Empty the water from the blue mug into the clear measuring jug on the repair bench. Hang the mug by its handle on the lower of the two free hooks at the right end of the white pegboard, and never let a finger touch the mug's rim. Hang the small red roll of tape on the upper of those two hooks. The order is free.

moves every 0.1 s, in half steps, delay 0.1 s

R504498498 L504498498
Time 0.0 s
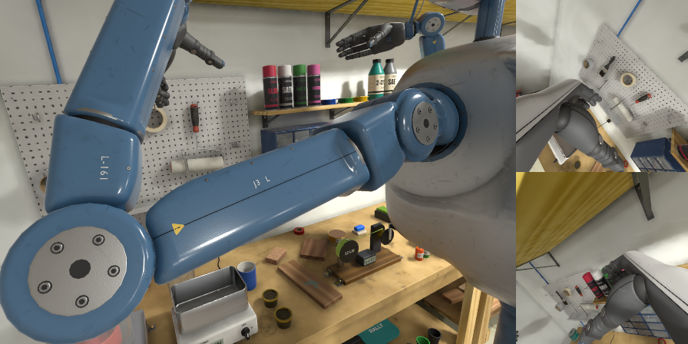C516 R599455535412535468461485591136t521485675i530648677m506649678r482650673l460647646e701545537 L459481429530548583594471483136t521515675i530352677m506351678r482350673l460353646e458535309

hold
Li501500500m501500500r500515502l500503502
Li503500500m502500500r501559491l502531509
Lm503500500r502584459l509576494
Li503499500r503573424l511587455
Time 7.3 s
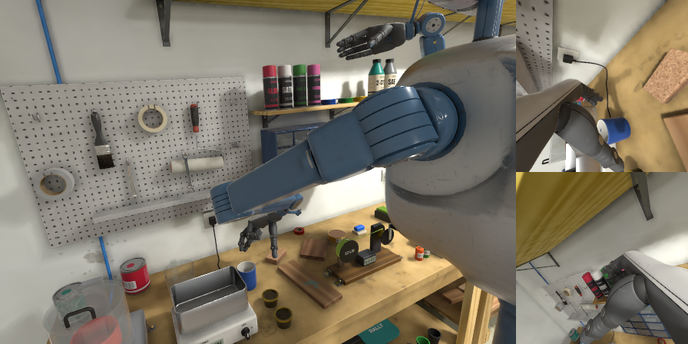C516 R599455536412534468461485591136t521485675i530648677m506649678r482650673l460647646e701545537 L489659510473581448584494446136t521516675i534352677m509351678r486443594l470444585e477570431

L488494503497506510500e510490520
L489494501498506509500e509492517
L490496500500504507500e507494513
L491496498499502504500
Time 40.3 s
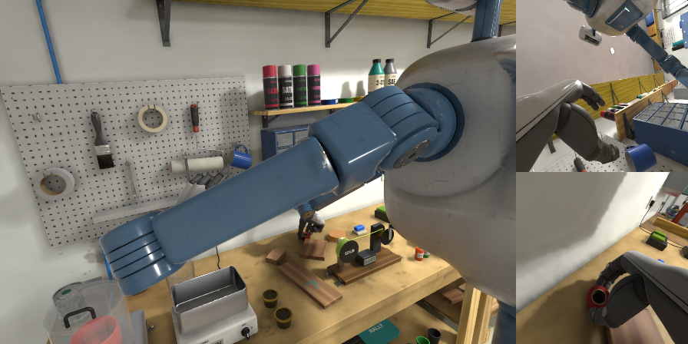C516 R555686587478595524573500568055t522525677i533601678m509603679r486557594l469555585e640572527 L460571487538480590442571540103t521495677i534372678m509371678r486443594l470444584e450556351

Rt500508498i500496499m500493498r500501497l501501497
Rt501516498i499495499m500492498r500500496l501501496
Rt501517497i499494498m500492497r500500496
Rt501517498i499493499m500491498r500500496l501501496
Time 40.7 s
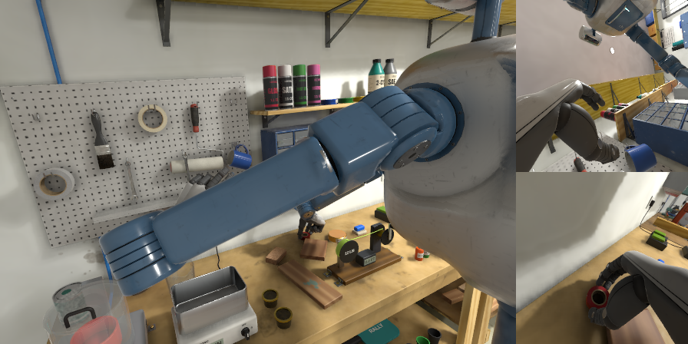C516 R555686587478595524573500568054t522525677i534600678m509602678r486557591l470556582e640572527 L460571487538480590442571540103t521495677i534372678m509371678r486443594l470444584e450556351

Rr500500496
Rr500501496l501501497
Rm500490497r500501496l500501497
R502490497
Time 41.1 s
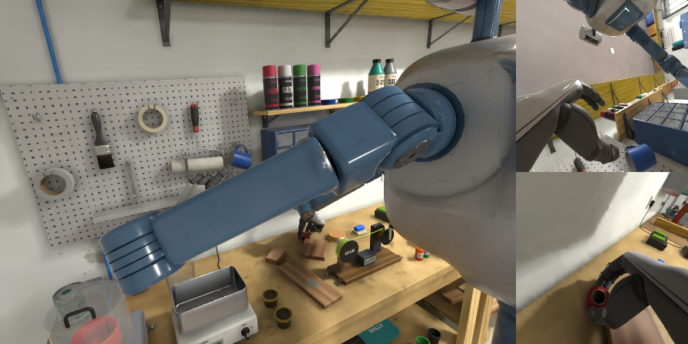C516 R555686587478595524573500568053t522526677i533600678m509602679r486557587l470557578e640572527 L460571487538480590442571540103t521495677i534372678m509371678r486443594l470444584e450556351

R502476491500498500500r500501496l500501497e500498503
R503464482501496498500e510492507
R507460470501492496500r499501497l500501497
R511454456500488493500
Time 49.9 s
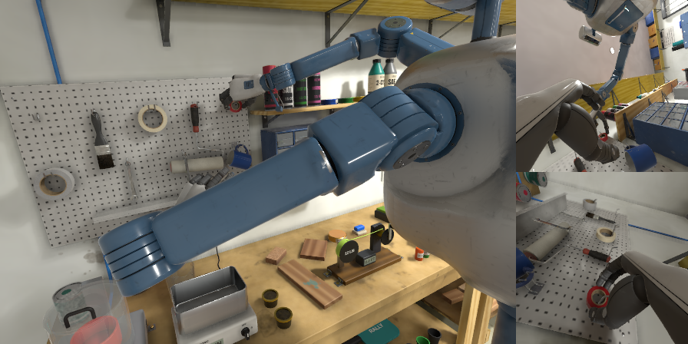C516 R476504558466538586406486469053t521526677i533599678m509601678r486561579l469560572e633452521 L460571487538480590442571540103t521495677i534372678m509371678r486443594l470444584e450556351

Rt500499500i500501500m500501500
L504496498
Ri500501500m500501500
Rt500499500i500501500m500501500
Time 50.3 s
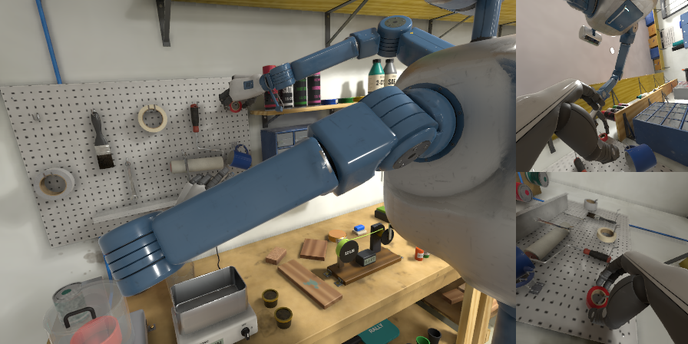C516 R476504558466537586406487469056t521524677i534600678m509603679r486561579l469560572e632452521 L460571487538480590442571540103t521495677i534372678m509371678r486443594l470444584e450556351

Rt500497500i500503500m500503500
Rt500494500i499510500m500508500r500498503l501498503
Rt500493499i500512500m500510499r500499505l500498504
Rt500492499i500513500m500511499r500496507l501497508
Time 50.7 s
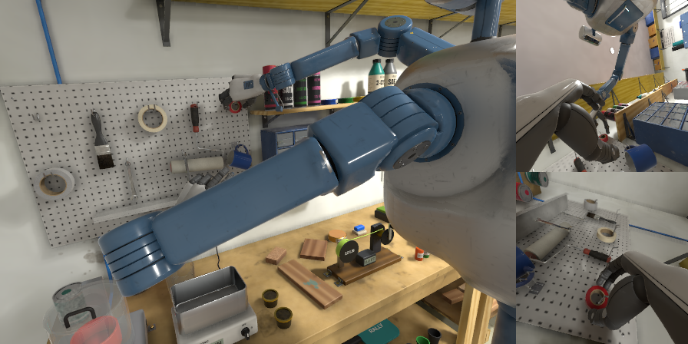C516 R476504558466537586406487469063t521521677i534604678m509606679r486560580l469559573e632452521 L460571487538480590442571540103t521495677i534372678m509371678r486443594l470444584e450556351

Rt500492499i500511500m500511499r500498508l500499505
Rt500495500r500500506
Rt500498500i500504500m500504500r500501505l500500502
Rr500500503l501500502
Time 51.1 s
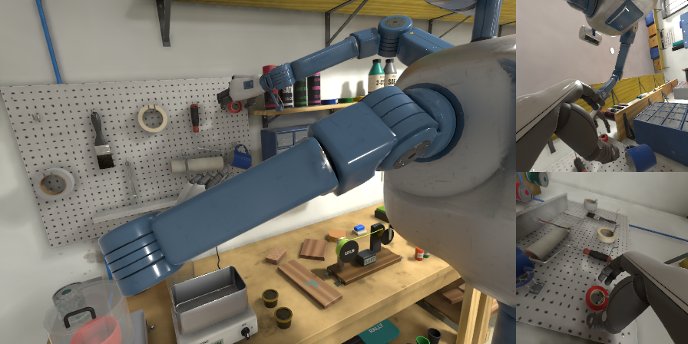C516 R476504558466538586406487469086t521512676i533619678m509620678r486557589l469557580e632452521 L460571487538480590442571540103t521495677i534372678m509371678r486443594l470444584e450556351

Rr500500503l501500502
Rr500499502l501500502
Rl500500502
Rl500499502
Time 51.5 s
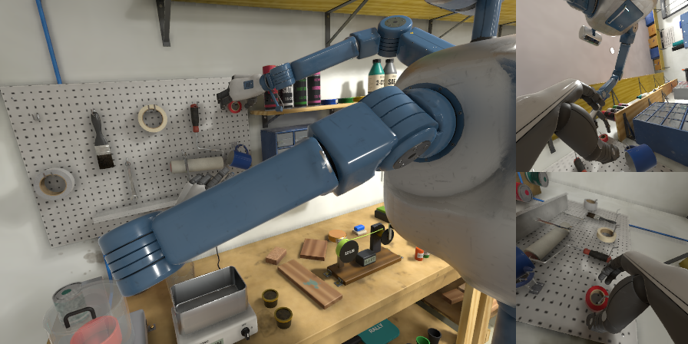C516 R476504558466537586406487469087t521512676i534620678m509621678r486558593l469557582e632452521 L460571487538480590442571540103t521495677i534372678m509371678r486443594l470444584e450556351

hold
Rl501499501
R505496496
R509494489
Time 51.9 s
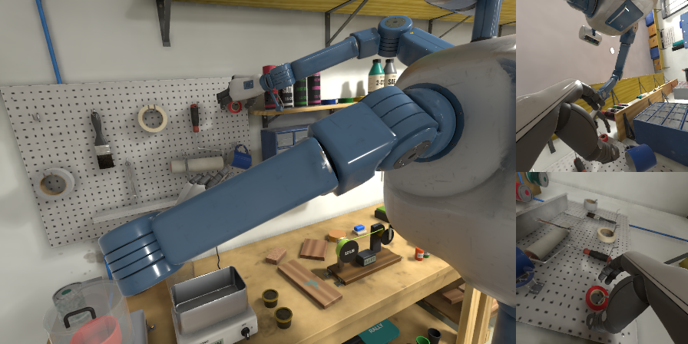C516 R476504558466537586406487469087t521512676i534620678m509621678r486557594l469556584e632452521 L460571487538480590442571540103t521495677i534372678m509371678r486443594l470444584e450556351

R514490478
R521484463
R524480453
R525480444
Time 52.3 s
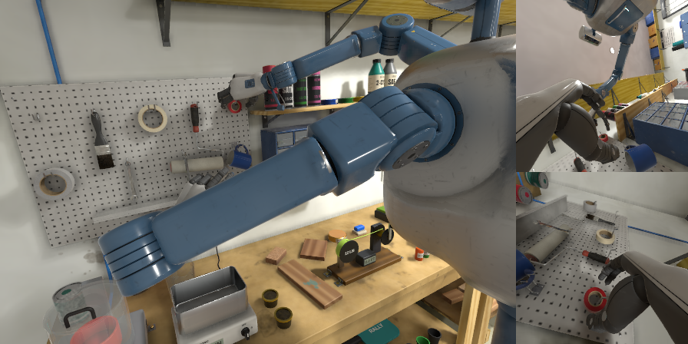C516 R478503554466537586406486468087t521512676i534620678m509621678r486557594l470556584e634450520 L460571487538480590442571540103t521495677i534372678m509371678r486443594l470444584e450556351

R528482441
R531482436
R536484430
R548484424
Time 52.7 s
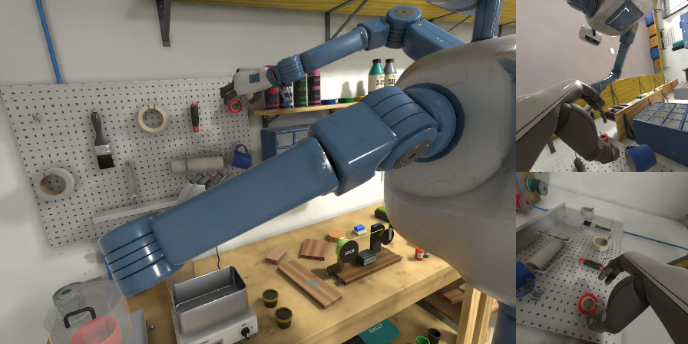C516 R483499541465537586406486468087t521512676i534620678m509621678r486557594l470556584e637445517 L460571487538480590442571540103t521495677i534372678m509371678r486443594l470444584e450556351

R558488424
R563492430e522472481
R562498442e521476483
R556498453
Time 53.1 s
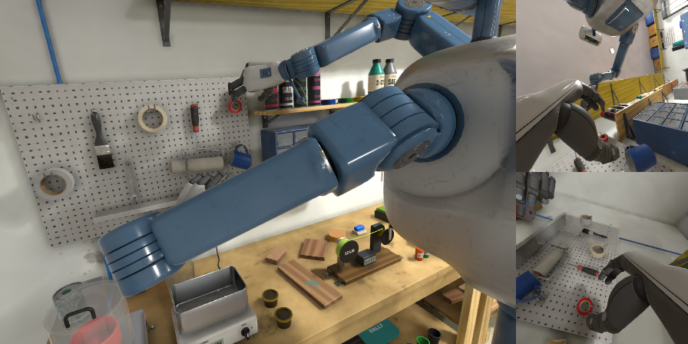C516 R493497525465537586406486468087t521512676i534620678m509621678r486557594l470556584e644438514 L460571487538480590442571540103t521495677i534372678m509371678r486443594l470444584e450557351

R549500459
R538500466
R532500474
R526498479
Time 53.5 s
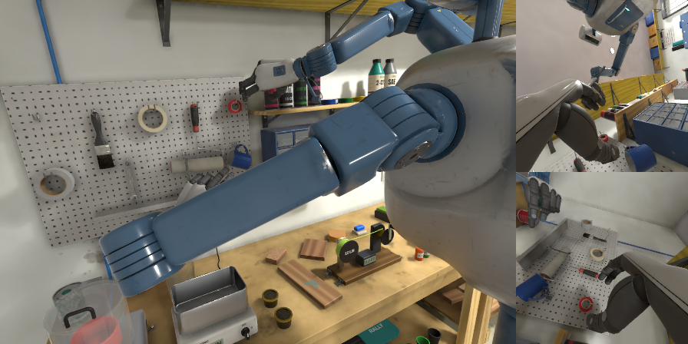C516 R503497516465537586406486468087t521512676i534620678m509621678r486557594l470556584e649435512 L460571487538480590442571540103t521495677i534372678m509371678r486443594l470444584e450557351

R519498485
hold
hold
hold
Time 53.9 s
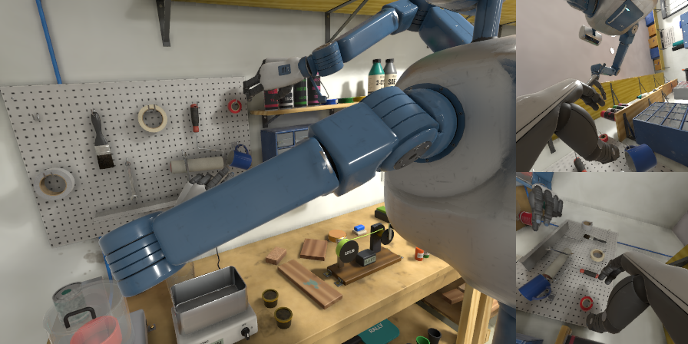C516 R507497513466537586406486468087t521512676i534620678m509621678r486557594l470556584e651433511 L460571487538480590442571540103t521495677i534372678m509371678r486443594l470444584e450557351

hold
R506498499
hold
hold
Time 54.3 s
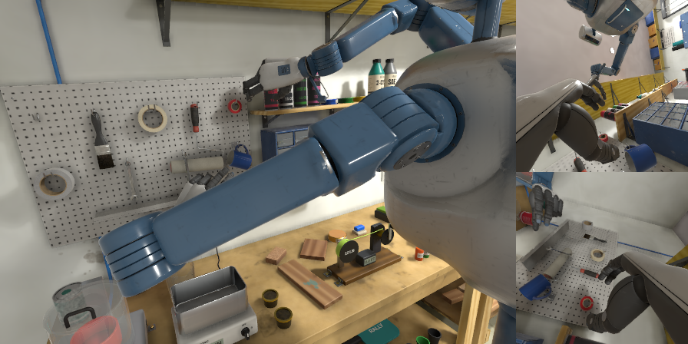C516 R506497513466538586406487469087t521512676i534620678m509621678r486557594l470556584e651433511 L460571487538480590442571540103t521495677i534372678m509371678r486443594l470444584e450557351

hold
hold
hold
hold
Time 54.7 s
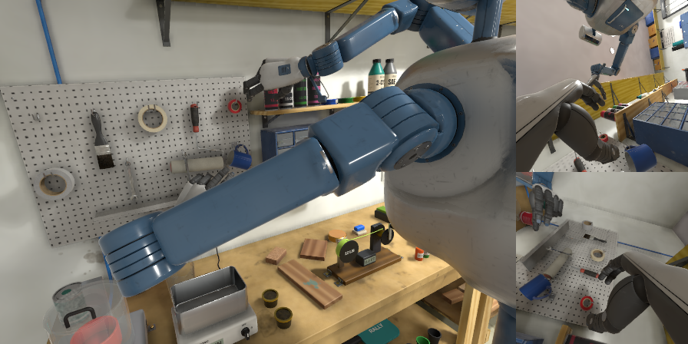C516 R507497513466538586406486469087t521512676i534620678m509621678r486557594l470556584e651433511 L460571487538480590442571540103t521495677i534372678m509371678r486443594l470444584e450557351

hold
hold
hold
hold
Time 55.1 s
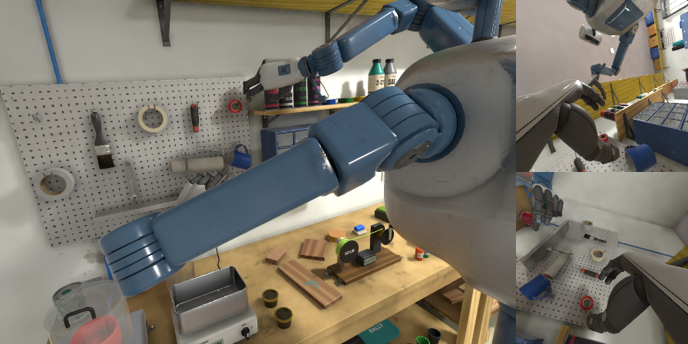C516 R507497513466538586406487469087t521512676i534620678m509621678r486557594l470556584e651433511 L460571487538480590442571540103t521495677i534372678m509371678r486443594l470444584e450557351

hold
hold
hold
hold
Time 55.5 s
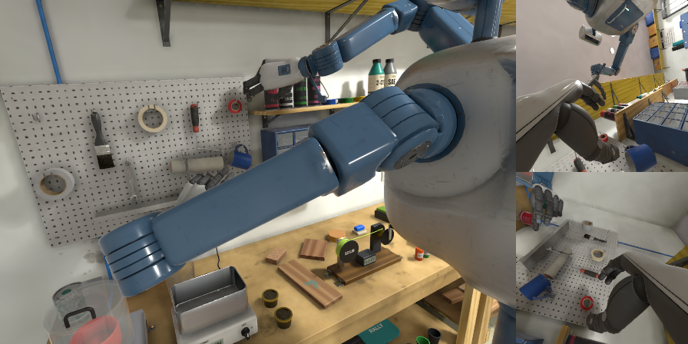C516 R507497513466538586406487469087t521512676i534620678m509621678r486557594l470556584e651433511 L460571487538480590442571540103t521495677i534372678m509371678r486443594l470444584e450557351

done
